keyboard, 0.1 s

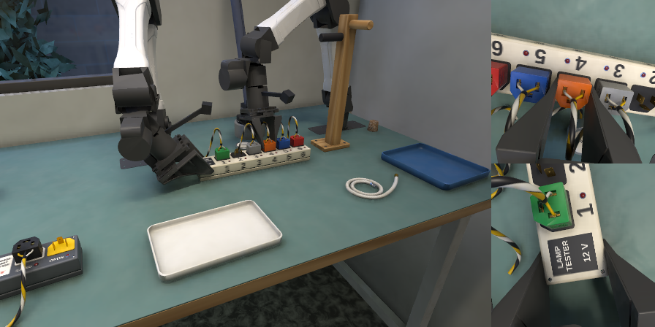R -98 326 651, 52 83 20, 37 -1 -93, 60. L 57 302 720, 10 97 -23, -93 1 -37, 31. Camera 1156, 0 45 89, 100 1 0

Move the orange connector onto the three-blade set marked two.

R> x10 L> k1 j1 x10
